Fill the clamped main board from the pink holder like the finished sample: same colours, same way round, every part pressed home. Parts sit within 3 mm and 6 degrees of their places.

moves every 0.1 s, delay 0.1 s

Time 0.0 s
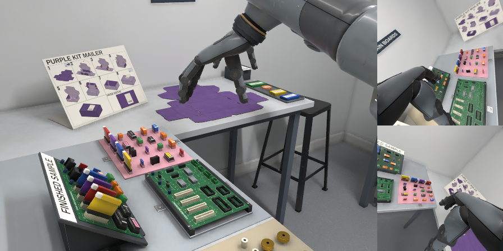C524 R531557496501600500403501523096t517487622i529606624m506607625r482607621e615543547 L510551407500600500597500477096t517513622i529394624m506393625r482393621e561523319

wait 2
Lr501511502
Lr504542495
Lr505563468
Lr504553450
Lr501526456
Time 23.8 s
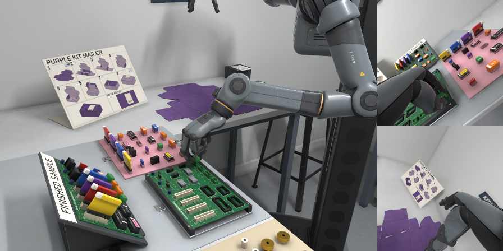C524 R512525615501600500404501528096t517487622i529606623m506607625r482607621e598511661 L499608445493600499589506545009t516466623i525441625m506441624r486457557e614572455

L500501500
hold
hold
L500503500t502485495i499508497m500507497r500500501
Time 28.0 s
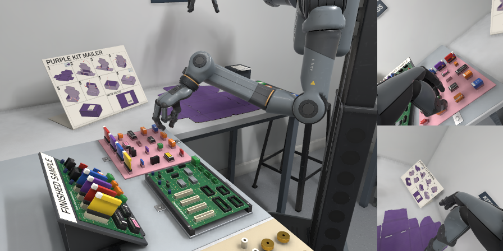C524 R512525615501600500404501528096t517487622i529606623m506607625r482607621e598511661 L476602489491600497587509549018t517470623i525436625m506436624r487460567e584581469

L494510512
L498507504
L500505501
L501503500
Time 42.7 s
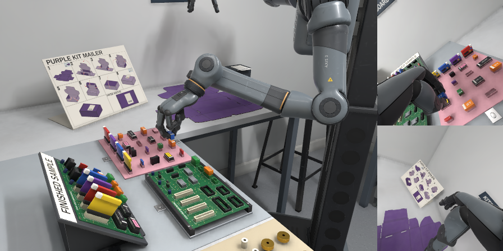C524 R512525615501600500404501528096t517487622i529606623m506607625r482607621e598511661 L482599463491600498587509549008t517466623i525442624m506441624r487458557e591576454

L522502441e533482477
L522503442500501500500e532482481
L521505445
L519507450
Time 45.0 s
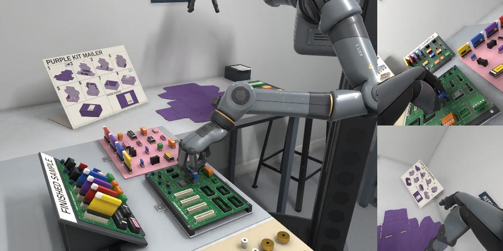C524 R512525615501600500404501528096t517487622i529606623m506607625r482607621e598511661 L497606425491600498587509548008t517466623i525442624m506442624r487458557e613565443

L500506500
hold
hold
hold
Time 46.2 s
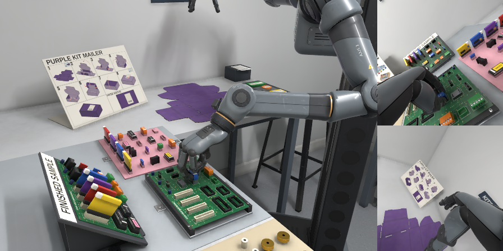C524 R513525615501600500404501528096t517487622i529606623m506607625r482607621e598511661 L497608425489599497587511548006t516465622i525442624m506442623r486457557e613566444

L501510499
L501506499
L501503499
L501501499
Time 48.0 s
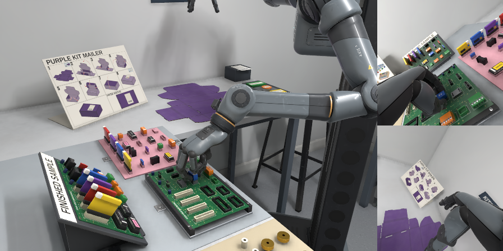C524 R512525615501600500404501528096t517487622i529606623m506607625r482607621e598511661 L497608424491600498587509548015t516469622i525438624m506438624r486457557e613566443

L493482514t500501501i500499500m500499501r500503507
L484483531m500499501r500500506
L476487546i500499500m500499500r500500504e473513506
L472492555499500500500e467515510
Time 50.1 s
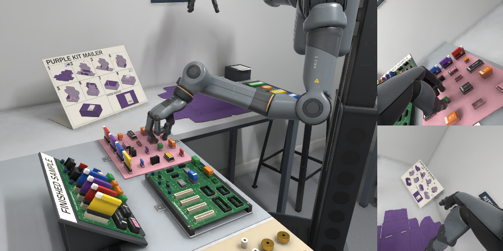C524 R512525615501600500404501528096t517487622i529606623m506607625r482607621e598511661 L472607474491600497587509549018t516470623i525436624m506436624r487460567e582578458

L500513500
L500510500
L500506500
L500504500
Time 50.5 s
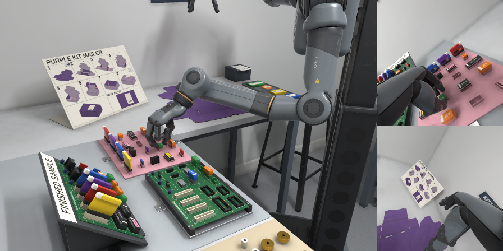C524 R512525615501600500404501528096t517487622i529606623m506607625r482607621e598511661 L472612474491600497587509549018t516470623i525436624m506436624r487460567e583578459

hold
hold
L500500500
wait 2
Lt500495500i500504500m500504500
hold
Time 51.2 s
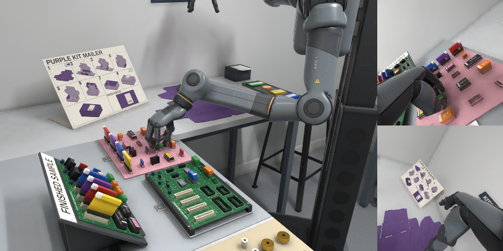C524 R512525615501600500404501528096t517487622i529606623m506607625r482607621e598511661 L472613474491600497587509549018t516470623i525436624m506436624r487460567e583578459

Li500504500m500505500
Lt501501500i500504500m500505500
Li500504500m500499500
Lt501496499i500501500m500501499
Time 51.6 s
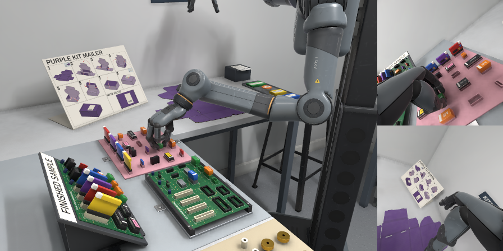C524 R512525615501600500404501528096t517487622i529606623m506607625r482607621e598511661 L472613474491600497587509549011t516468624i525440625m506440625r487460567e583578459

Lt500490497i500501499m500502498r500500498
Lt501487497i500502499m500505498r500500497
L501496500t500491498m500504499
L501487499t501491498i500504499r500500497
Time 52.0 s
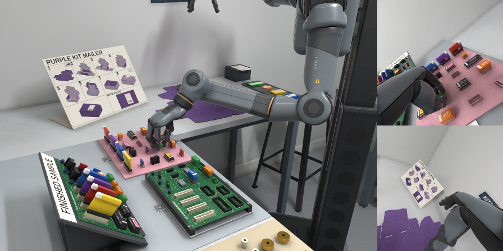C524 R512525615501600500404501528096t517487622i529606623m506607625r482607621e598511661 L472613474491600497587509549010t517466623i525440625m506440624r487460565e583578459

L506479490m500505498r500500497
L516475477t500492498i500505499m500506498
L527477464i500502499r500500497e529491478
L534482455501500500500t499492497i500502499m500507497e538487475
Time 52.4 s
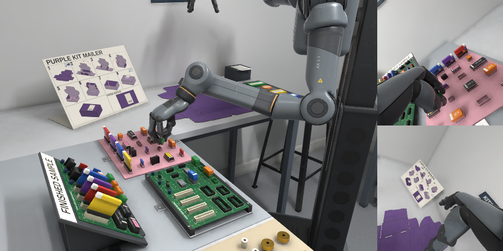C524 R511526615501600500404501528096t517487622i529606623m506607625r482607621e598511661 L475605469491600497587510549006t517464623i524443624m506440625r487460562e586577456

L538488450t499491497i500502499m500508497r500500497
L539493448t500490496m500509496
L538496449500501499500t500490497r500499498
L539499449
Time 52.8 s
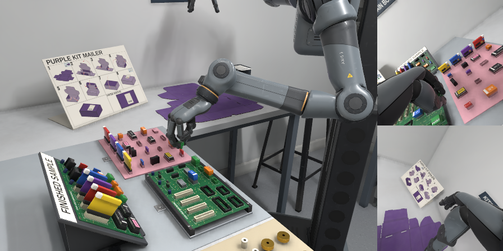C524 R512525615501600500404501528096t517487622i529606623m506607625r482607621e598511661 L491599449490600498587509549005t517463623i524444623m506440625r487460558e605571447

L537503451r500499499
L535508455500500500500
L527510465r500499499
L517512478
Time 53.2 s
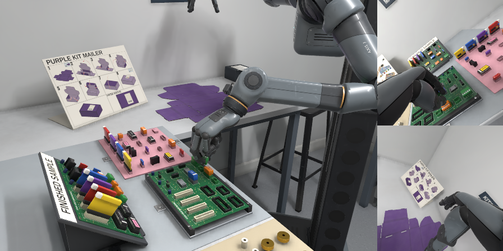C524 R512525615501600500404501528096t517487622i529606623m506607625r482607621e598511661 L507600429491600499588509547004t517463623i524444623m506440625r487459557e623561444

L507510491500500500500
L502508497e501498499
L499505500
L499503501
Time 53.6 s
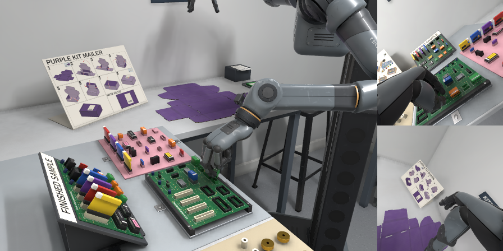C524 R512525615501600500404501528096t517487622i529606623m506607625r482607621e598511661 L511604423491600499588509547004t517463623i524444623m506440625r486458556e628558444

Lt499491497r500499500
L500501500
hold
hold
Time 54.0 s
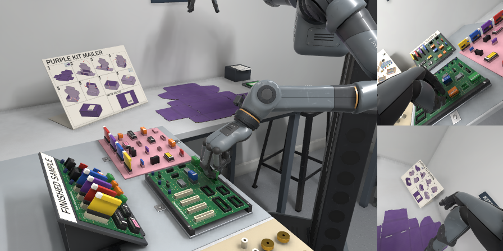C524 R512525615501600500404501528096t517487622i529606623m506607625r482607621e598511661 L511605423491600499588509547004t517463623i524444623m506440625r486457556e627558444

hold
L502501501499509501500t499491497m500510495
L503501501498516502500
L503502500498512502500
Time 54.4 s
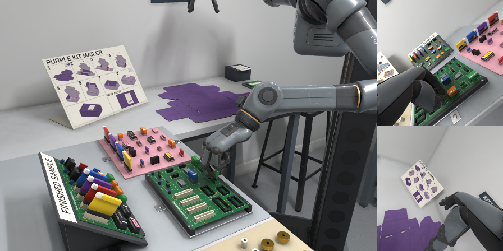C524 R512525615501600500404501528096t517487622i529606623m506607625r482607621e598511661 L511606424490599498591510539004t517463623i524444623m506440625r486457556e628557443

L501502500
L500502501
L499502501
L500502500
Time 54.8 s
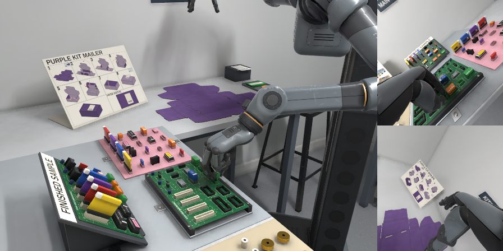C524 R512525615501600500404501528096t517487622i529606623m506607625r482607621e598511661 L512607424488599498594512533004t517463623i524444623m506440624r486457556e630554441

L500502500
L501503500t498491497i500499500m500509496
L500504500
L500505500
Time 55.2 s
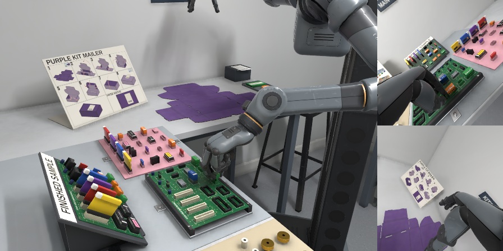C524 R512525615501600500404501528096t517487622i529606623m506607625r482607621e598511661 L512607424488599498594512533004t516463623i524444623m506440624r486457556e630554441

hold
hold
L500501499
L500499499
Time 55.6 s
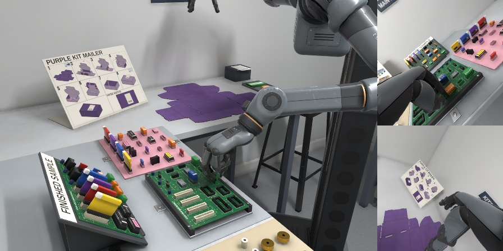C524 R512525615501600500404501528096t517487622i529606623m506607625r482607621e598511661 L512607424488599497594512533005t516463623i524444623m506440624r486457556e630554442

L500497499
L500496500500501500500
L501497500500506500500i500501500m500511495
L501499500500512501500
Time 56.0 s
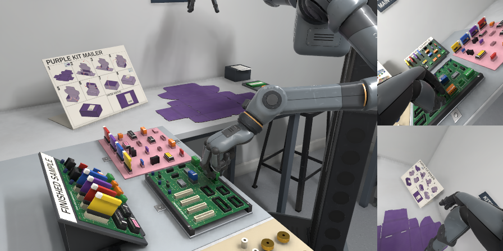C524 R512525615501600500404501528096t517487622i529606623m506607625r482607621e598511661 L512606424488599498594512531005t516463623i524444623m506440624r486457556e630553441

L501500500500514501500
L501500500500513501500
L500500500500509501500
L500500500501505500500
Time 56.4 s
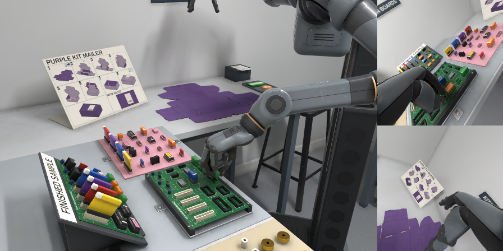C524 R512525615501600500404501528096t517487622i529606623m506607625r482607621e598511661 L512606424487599500598513513005t516463623i524444623m506440624r486457556e630545434

hold
L501500499500501500500
hold
L500500500
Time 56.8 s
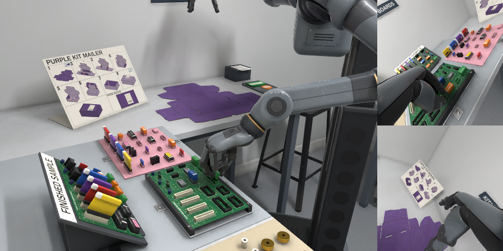C524 R512525615501600500404501528096t517487622i529606623m506607625r482607621e598511661 L512606424487599501599513510005t516463623i524444623m506440624r486457556e630542431

hold
hold
L500501501
L500502501
L500502500
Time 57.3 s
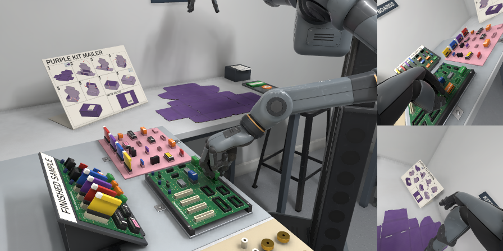C524 R512525615501600500404501528096t517487622i529606623m506607625r482607621e598511661 L512606424487599501599513510005t516463623i524444623m506440624r486457556e630542431

L500503500i500499501
L500503500
L500503500
L500503501
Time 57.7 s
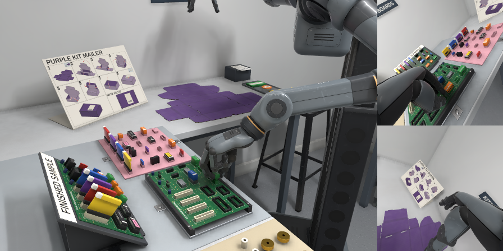C524 R512525615501600500404501528096t517487622i529606623m506607625r482607621e598511661 L512607424487599501599513510005t516463623i524444624m506440624r486457556e630542431

hold
L500504500
hold
L500503500500500499500
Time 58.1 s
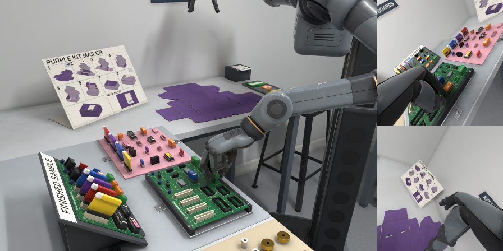C524 R512525615501600500404501528096t517487622i529606623m506607625r482607621e598511661 L512607424486599501599513510004t516463623i524445624m506441624r486457556e630543432

hold
hold
L500503501500497499500
L500502501500494499500
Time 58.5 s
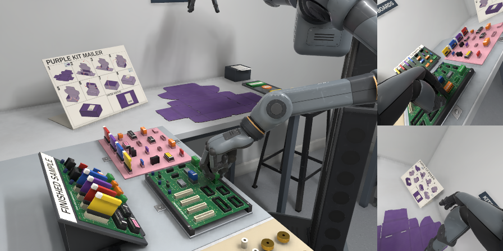C524 R512525615501600500404501528096t517487622i529606623m506607625r482607621e598511661 L512607424487599501599513510004t516463623i524445624m506441624r486457556e629543431

L500502501500492500500
L500503501500493500500
L500503501500495500500
L499504501
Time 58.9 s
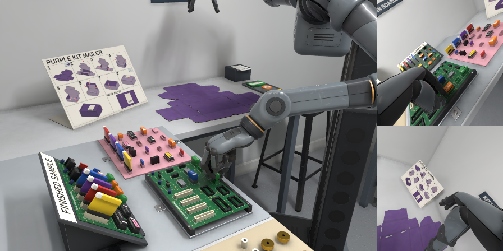C524 R512525615501600500404501528096t517487622i529606623m506607625r482607621e598511661 L512607424487599499597513519004t516464623i524445624m506440624r486457556e630548436

hold
L500504500500499499500
L500503501
L500502501
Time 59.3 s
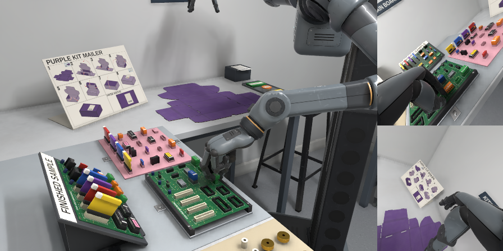C524 R512525615501600500404501528096t517487622i529606623m506607625r482607621e598511661 L512608424487599499597513522004t515464623i524445624m506440624r486457556e630550438

hold
hold
hold
Lt500495498i500499500m500506497
Lt500501500i500500499m500501500
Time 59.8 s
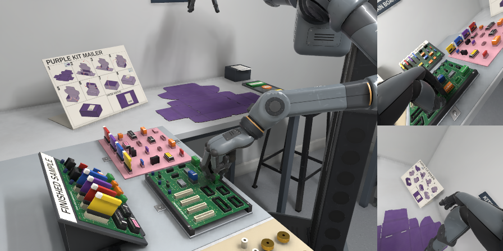C524 R512525615501600500404501528096t517487622i529606623m506607625r482607621e598511661 L512608424487599499597513522004t515464623i524445624m506440624r486457556e630550438

Li500499500m500499500
Lt500502500i500498501m500498500
Lt500502500i500496501m500498500
Lt500503500i500495501m500498500
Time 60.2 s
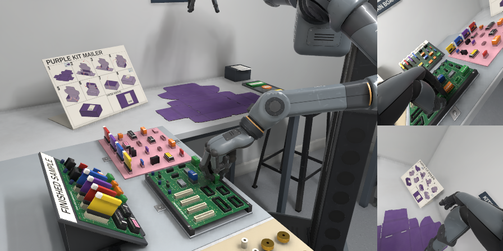C524 R512525615501600500404501528096t517487622i529606623m506607625r482607621e598511661 L512608424487599499597513522008t515466623i524445623m506438625r486457556e630550438

Li501494500m500497499
Lt500502500i501494501m500498500
Li501493501m500499500
Lm500502500
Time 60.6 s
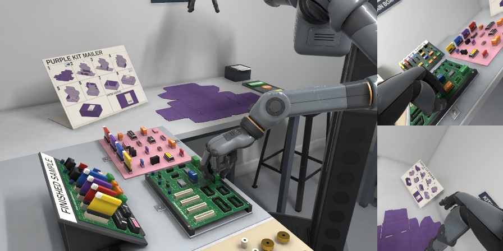C524 R512525615501600500404501528096t517487622i529606623m506607625r482607621e598511661 L512608424487599499597513522013t515468623i524444622m506435624r486457556e630550438

L498496500i501493502m500502500
L498487500i501493502
L495475506i501494502
L491466515500498500500
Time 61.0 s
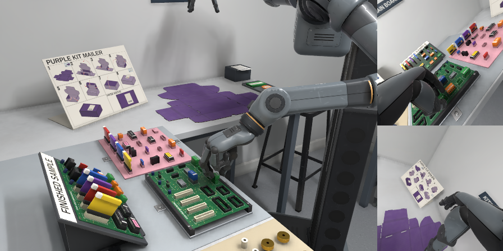C524 R512525615501600500404501528096t517487622i529606623m506607625r482607621e598511661 L512605425487599499597513522015t515469623i525438624m506437625r486457556e631549437

L483469529500495500500t501501500i500500501r500502504e486511498
L474480546500493499500i500501500r500501505
L468492555500492499500r500501505
L466499558501492499500r500501505
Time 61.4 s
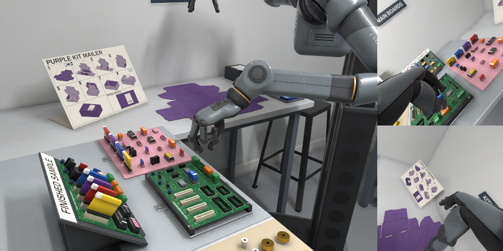C524 R512525615501600500404501528096t517487622i529606623m506607625r482607621e598511661 L504594440488599498595512529016t516469623i525437625m506437625r487458560e624554437

L466503559501492499500r500501505
L468505559500492499500r500501504
L469510558500492499500e448527525
L471516554500492499500e453521528
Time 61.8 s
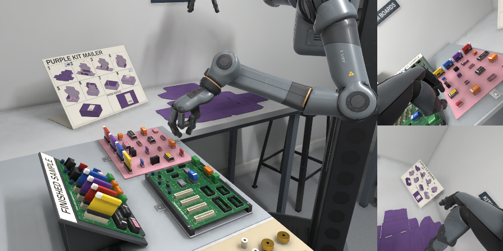C524 R512525615501600500404501528096t517487622i529606623m506607625r482607621e598511661 L490596464490599497590510541016t516470623i525437625m506437625r487459566e603570444

L477520542500494500500r500500501e466515525
L487520526501497500500i500499500
L495516511501499500500
L499510503
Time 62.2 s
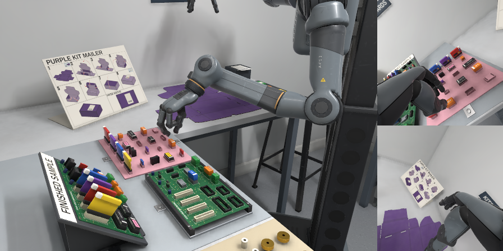C524 R511526615501600500404501528096t517487622i529606623m506607625r482607621e598511661 L481604479491600497587509549016t516470623i525437625m506437625r487459567e588577454

L501506499
L501504499
hold
L500501500
